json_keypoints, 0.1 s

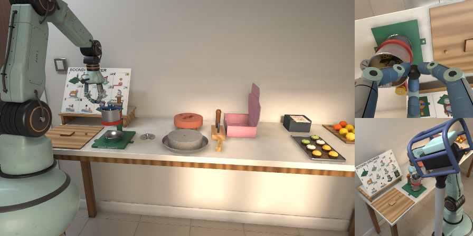R 410 40 230, 0 0 -100, 50 86 1, 14, tips 0 -14 145, 12 8 146, -14 7 146. Base. Camera -555 -659 525, 91 26 -33, 28 -96 0
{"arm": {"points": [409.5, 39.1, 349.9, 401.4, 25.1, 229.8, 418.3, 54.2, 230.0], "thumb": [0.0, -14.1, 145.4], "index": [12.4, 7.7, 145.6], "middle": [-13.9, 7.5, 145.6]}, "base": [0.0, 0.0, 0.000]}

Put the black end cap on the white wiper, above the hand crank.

{"arm": {"points": [430.0, 2.2, 376.8, 425.2, -6.7, 256.8, 435.3, 10.8, 256.8], "thumb": [0.0, -1.7, 139.2], "index": [-4.0, -1.9, 136.2], "middle": [2.9, -1.5, 136.1]}, "base": [-0.1, 0.0, 0.000]}
